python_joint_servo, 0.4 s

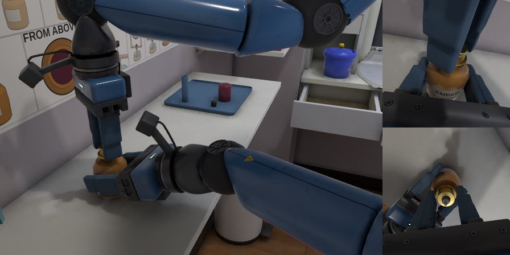R joints -37 38 63 0 -102 152, 537 124 88, 0 0 -100, 90 -43 0, 36. L joints -24 -10 91 -72 -31 -100, 547 126 32, 95 11 -29, 12 -99 0, 59. Torso joints 785. Base. Camera 173 467 358, 46 -77 -45, -86 -51 -1
right.servo_j([-0.639, 0.661, 1.105, 0.000, -1.772, 2.654])
right.gripper.move(0.036)
left.servo_j([-0.425, -0.177, 1.586, -1.263, -0.547, -1.752])
left.gripper.move(0.059)
torso.move(0.785)
base.move(0.000, 0.000, 0.000)

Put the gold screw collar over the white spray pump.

right.servo_j([-0.641, 0.661, 1.108, -0.004, -1.771, 1.751])
left.servo_j([-0.425, -0.177, 1.585, -1.264, -0.547, -1.753])
left.gripper.move(0.049)
